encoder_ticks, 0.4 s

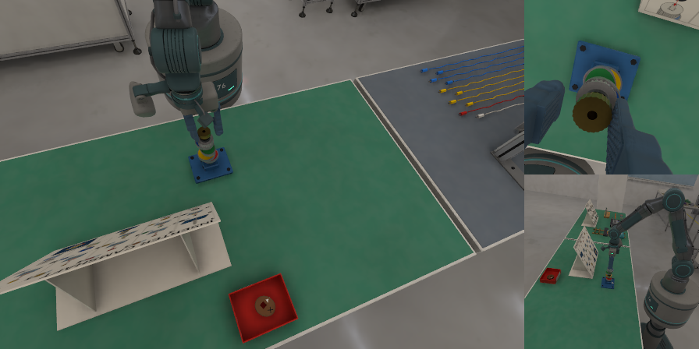R joints 32 20 118 0 42 167, 421 -242 175, -1 1 -100, -33 -94 0, 45. Torso joints 204. Base. Camera 828 -401 746, -33 34 -88, 62 78 7
2410,2281,3386,2049,2529,3953,45,204,0,0,2048

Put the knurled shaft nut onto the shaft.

2408,2294,3366,2045,2537,3671,45,204,0,0,2048
